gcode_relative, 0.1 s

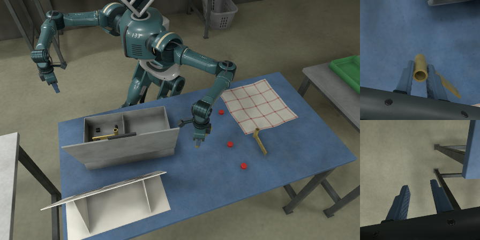R 529 -162 124, -1 0 -100, 30 95 0, 37. L 274 624 141, 1 1 -100, -82 -58 -1, 22. Base. Camera 817 989 1075, -47 -42 -77, -68 73 2

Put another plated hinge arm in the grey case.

T2 G91 G1 X0.7 Y-15.7 Z0.0 A0.0 B-0.1 C6.4 S0.0
